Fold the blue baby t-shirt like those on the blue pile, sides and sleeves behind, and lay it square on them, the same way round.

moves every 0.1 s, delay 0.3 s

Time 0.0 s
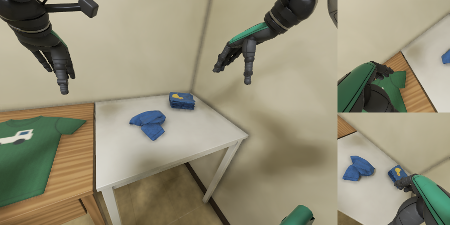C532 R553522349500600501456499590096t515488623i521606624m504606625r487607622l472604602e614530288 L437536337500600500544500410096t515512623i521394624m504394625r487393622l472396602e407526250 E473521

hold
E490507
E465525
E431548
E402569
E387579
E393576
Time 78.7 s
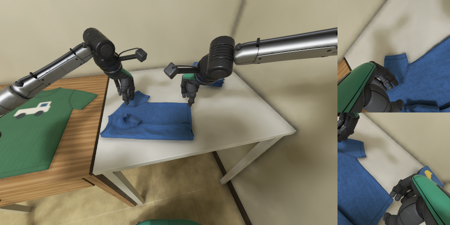C548 R521579341500600500478500598034t515522624i521572626m504572626r487572622l472575610e599506277 L464583348499597477495477403030t515476625i521431626m504431625r488430622l473428609e403551278 E500534

hold
hold
L500501489503504500500t500493500i500506500m500505500r500505500l500505500
L500502477506508499500
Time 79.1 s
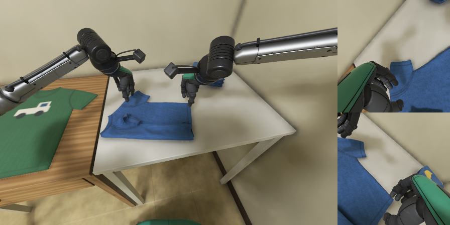C548 R521579341500600500478500598034t515522624i521572626m504572626r487572622l472575610e599506277 L464582349500599483494483402030t515476625i521431626m504431625r488430622l473428609e401551277 E500534

L500503471508510498500t500494500i500506500m500505500r500505500l500505500e475500475
L500503471508511498500t500495500i500506500m500505500r500505500l500505500
L500503471508511499500t500495500i500506500m500505500r500505500l500506500
L500503472508511499500t500495500i500506500m500505500r500505500l500506500
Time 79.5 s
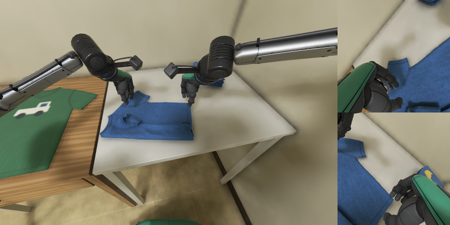C548 R521579341500600500478500598034t515522624i521572626m504572626r487572622l472575610e599506277 L464583342500600490485490402018t515470625i521437626m504436625r488435622l473433609e394551271 E500534

L500503472508511498500t500498499i500502499m500502500r500505500l500505500
L500503473507510498500t500495499i500504499m500501500
L500506478505509498500t500498500i500501500m500502500
L500509485504507499500t500496499i500502500m500501500
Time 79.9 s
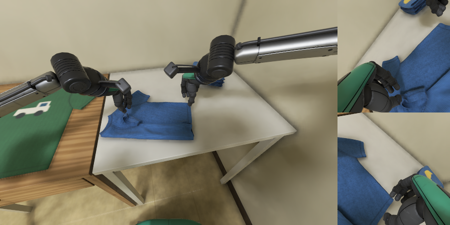C548 R521578340500600500478500598034t515522624i521572626m504572626r487572622l472575610e599506277 L464584331501600503470503405007t515464625i521443626m504441625r488441622l472440609e385550259 E500534

L500512489503506499500t501491497i499505498m500503499
L500512490502506498500t500501500i500499500m500501500
L500512489502506498500
L500511490503505499500
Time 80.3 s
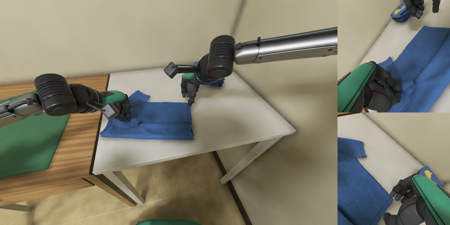C548 R521578340500600500478500598034t515522624i521572626m504572626r487572622l472575610e599506277 L464588324503600509460510409000t515459623i521446625m504443625r488443622l472441609e381548250 E500534

L500507493
hold
hold
hold
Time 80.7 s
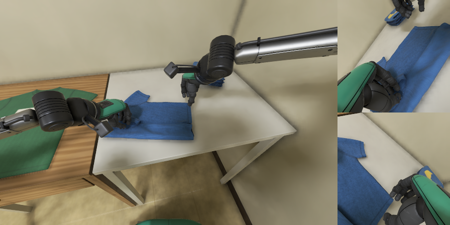C548 R521578340500600500478500598034t515522624i521572626m504572626r487572622l472575610e599506277 L464592320506599512454514412004t515462624i521444625m504443625r488443622l472441609e379547245 E500534

L500500500
L500502500
L500504500
L500505500
L500504500
L500504500
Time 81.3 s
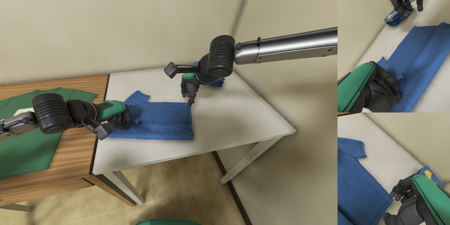C548 R521578340500600500478500598034t515522624i521572626m504572626r487572622l472575610e599506277 L464593320506599512454513412004t515462624i521444625m504443625r488443622l472441609e379547245 E500534

L501504500
L501505500
L500505500
L500505500
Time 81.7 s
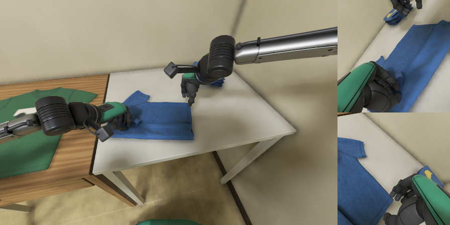C548 R521578340500600500478500598034t515522624i521572626m504572626r487572622l472575610e599506277 L464595320506599512454513412004t515462624i521444625m504443625r488443622l472441609e379548245 E500534

L500504500
L500504500
L500500500
L500499500
